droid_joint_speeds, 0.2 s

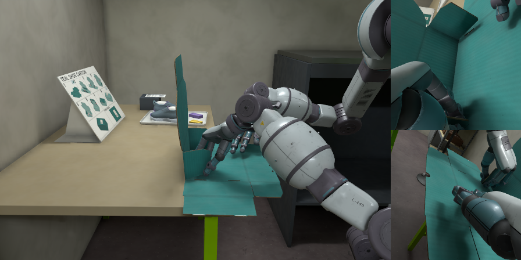R joints 23 36 1 119 72 -79 -48, 526 -247 767, 6 13 -99, 37 92 14, 35, tips 72 128 92, 38 177 120, 6 189 125. L joints 48 19 -34 117 14 -78 -17, 680 29 806, 36 26 -90, -62 78 -3, 0, tips 22 -46 153, 31 -61 152, 7 -66 154. Torso joints 434. Base. Camera 636 969 1217, 7 -95 -29, -100 -8 1

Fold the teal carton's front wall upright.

[-0.79, -0.26, 0.38, 0.46, -0.03, 0.40, -0.09, 0.71, 0.000, 0.000, 0.000, 0.000, 0.000, 0.000, 0.000, 0.000, 0.000, 0.00, 0.00, 0.00, 0.00, 0.00, 0.00, 0.00, 1.00, 0.000, 0.000, 0.000, 0.000, 0.000, 0.000, 0.000, 0.000, 0.000, 0.001, 0.000, 0.000, 0.00]
